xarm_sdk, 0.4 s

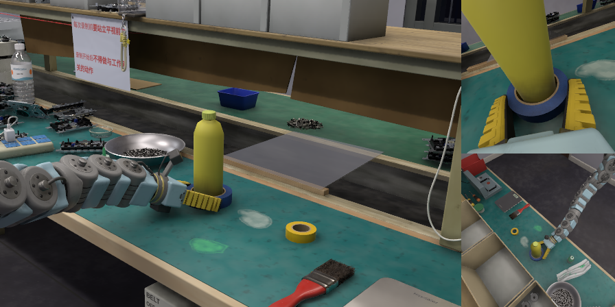R 751 312 14, 90 23 -37, 25 -97 0, 91. Base. Camera 288 -794 524, 41 85 -32, 90 -43 2
arm.set_servo_cartesian([751.3, 311.9, 14.1, 179.7, -68.1, 14.9])
arm.set_gripper_position(844)
base.move(0.0, 0.0, 0.0)

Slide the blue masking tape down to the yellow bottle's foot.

arm.set_servo_cartesian([751.2, 312.1, 15.2, 179.7, -68.1, 14.9])
base.move(0.0, 0.1, 0.0)
